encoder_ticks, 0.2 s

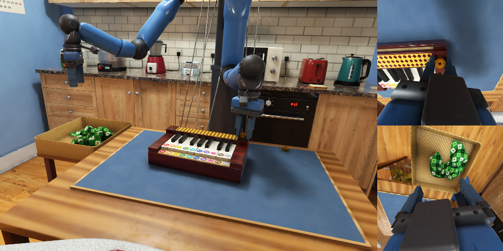R joints -6 35 78 0 -114 36, 623 -160 227, 0 0 -100, -50 -87 0, 94. L joints 53 -9 117 0 -109 145, 259 450 110, 0 -1 -100, -30 95 0, 27. Torso joints 768. Base. Camera 886 913 401, -60 -73 -33, -78 63 3
1981,2451,2937,2048,754,2457,94,2647,1951,3379,2049,811,3699,27,768,0,0,2048

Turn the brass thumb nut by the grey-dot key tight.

1981,2450,2937,2048,754,2457,94,2647,1951,3380,2049,810,3698,18,768,0,0,2048
